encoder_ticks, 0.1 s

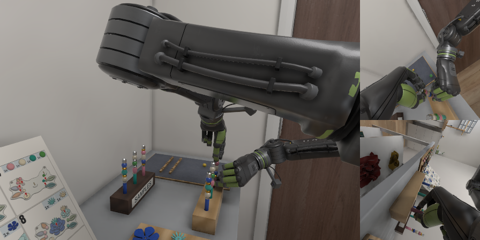R joints 69 -4 -96 41 -18 49 4, 534 216 69, 46 81 -37, -87 50 1, 0, tips 15 35 124, 16 55 126, 7 45 62, -10 43 56, -22 41 51. L joints 110 53 -121 102 85 -38 22, 537 217 152, 0 0 -100, -86 51 0, 10, tips 15 -34 124, 24 -59 125, 6 -59 125, -10 -40 66, -21 -39 59. Torso joints 473. Base. Camera -65 479 404, 95 -22 -21, -22 -97 3
2830,2007,960,2511,1842,2611,2088,0,15,35,124,16,55,126,7,45,62,-10,43,56,-22,41,51,3302,2649,667,3207,3016,1618,2300,10,15,-34,124,24,-59,125,6,-59,125,-10,-40,66,-21,-39,59,473,0,0,2048

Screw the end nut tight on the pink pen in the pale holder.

2830,2008,960,2511,1842,2611,2088,0,17,59,115,21,30,113,7,45,62,-10,43,56,-21,41,51,3302,2649,667,3206,3017,1618,2299,2,15,-38,124,24,-54,125,6,-54,125,-10,-40,66,-21,-39,59,473,0,0,2048
